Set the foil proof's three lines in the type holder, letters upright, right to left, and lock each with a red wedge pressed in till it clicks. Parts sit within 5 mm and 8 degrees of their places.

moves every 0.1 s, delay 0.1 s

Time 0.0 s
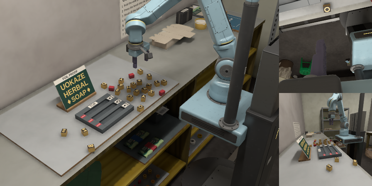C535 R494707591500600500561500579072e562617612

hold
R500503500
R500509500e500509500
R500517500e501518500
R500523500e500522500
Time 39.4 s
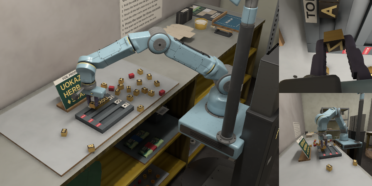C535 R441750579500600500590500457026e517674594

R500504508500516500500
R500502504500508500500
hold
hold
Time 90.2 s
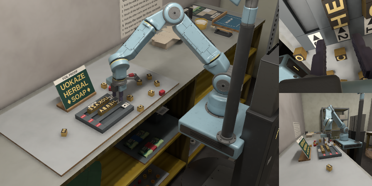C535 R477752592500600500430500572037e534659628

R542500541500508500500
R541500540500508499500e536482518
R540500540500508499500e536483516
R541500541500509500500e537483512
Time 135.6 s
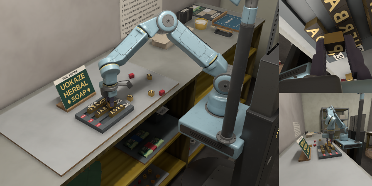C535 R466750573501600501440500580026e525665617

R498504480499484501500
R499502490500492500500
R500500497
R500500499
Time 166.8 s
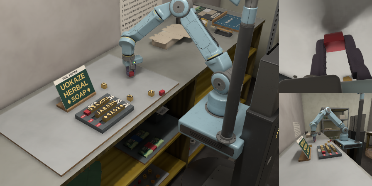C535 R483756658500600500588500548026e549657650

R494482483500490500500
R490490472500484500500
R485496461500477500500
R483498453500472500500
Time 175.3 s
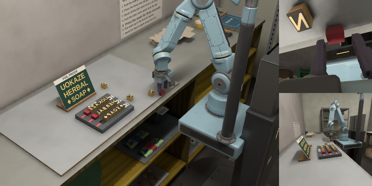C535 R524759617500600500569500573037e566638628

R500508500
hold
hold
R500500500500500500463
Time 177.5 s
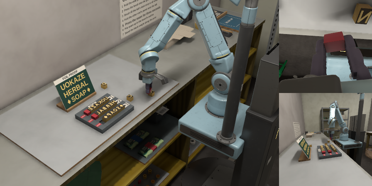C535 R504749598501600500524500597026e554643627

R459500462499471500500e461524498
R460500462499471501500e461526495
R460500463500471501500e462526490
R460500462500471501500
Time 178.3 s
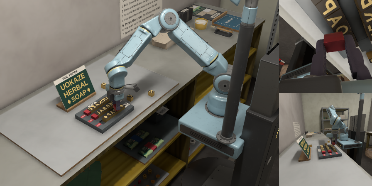C535 R471749567500600500443500582026e526664617

R474505476500481501500
R484503485500488501500
R492502493500494500500
R497501498
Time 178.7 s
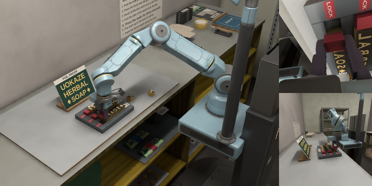C535 R460751556500600500422500562026e517674608

hold
hold
hold
R500505500500500501500
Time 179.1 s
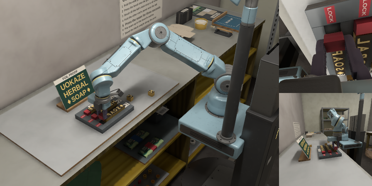C535 R459752555500600500421500561026e516675607

R500510500e497506504
R500511500
R500509501
R500507500
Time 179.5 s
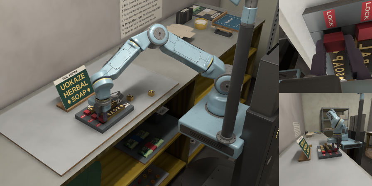C535 R459755555500600500421500561026e515677608

R500507500
R500505500
R500504500
hold
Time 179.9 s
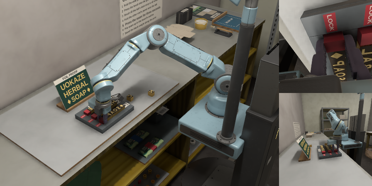C535 R459758555500600500421500561026e515678608

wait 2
R500506500
R500512500
R500517500
R500522500
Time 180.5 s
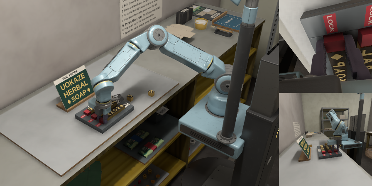C535 R459759555498600500421498561026e514678608

R500523500
R500522501
hold
hold
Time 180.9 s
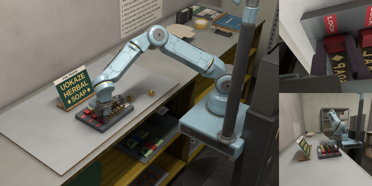C535 R459759555497600501421497561026e514678607

R500511501
R500503501
R500500501
R500499500
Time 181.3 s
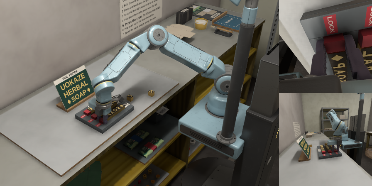C535 R459759555498600500421498561026e515678608

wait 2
R500499501499500499510
R500499501499500499506
hold
R500499501500500499500
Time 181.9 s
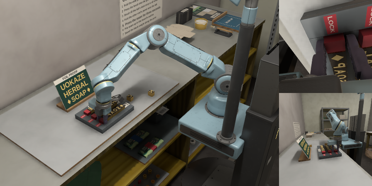C535 R459759555499600500421499561032e515678608

hold
hold
hold
R500491500
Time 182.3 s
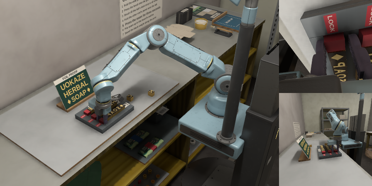C535 R459759555500600500421500561032e515678608

R501481500
R503467500
R506459499
R513454498e517477502
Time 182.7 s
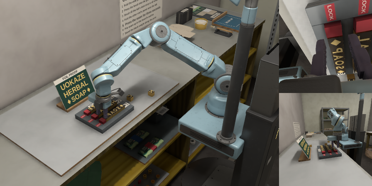C535 R460748555499600500421500561032e517674608

R518454498
R518463499
R515475498
R508487499
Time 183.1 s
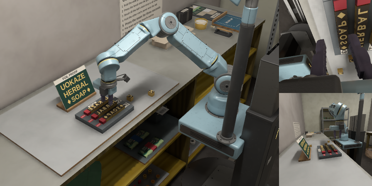C535 R467731555499600500421499561032e525663609

hold
hold
hold
hold
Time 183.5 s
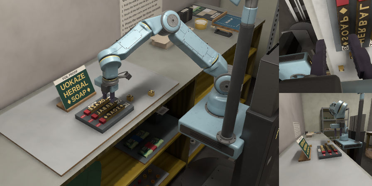C535 R468729554500600500421500561032e527661609

hold
hold
hold
hold
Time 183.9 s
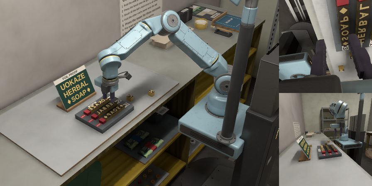C535 R468729554500600500421500561032e527661609

hold
hold
hold
hold
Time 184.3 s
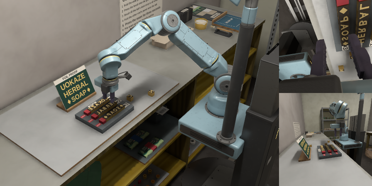C535 R468729554500600500421500561032e527661609

done
